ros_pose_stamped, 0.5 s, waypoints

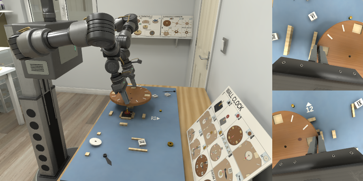R 489 -126 115, 34 0 -94, -2 -100 0, 7. L 494 117 116, 34 -1 -94, -2 -100 0, 7. Camera 655 -991 566, -12 91 -40, 99 13 0
right_pose: {position: {x: 0.4894, y: -0.1257, z: 0.1154}, orientation: {x: 0.985, y: -0.009, z: 0.174, w: 0.001}}
right_gripper: {position: 0.0067}
left_pose: {position: {x: 0.4941, y: 0.1167, z: 0.1156}, orientation: {x: 0.985, y: -0.009, z: 0.174, w: 0.001}}
left_gripper: {position: 0.0068}

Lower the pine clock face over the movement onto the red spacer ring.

right_pose: {position: {x: 0.4870, y: -0.2260, z: 0.1150}, orientation: {x: 0.985, y: -0.009, z: 0.174, w: 0.001}}
right_gripper: {position: 0.0005}
left_pose: {position: {x: 0.4906, y: 0.0161, z: 0.1155}, orientation: {x: 0.985, y: -0.009, z: 0.175, w: 0.006}}
left_gripper: {position: 0.0002}
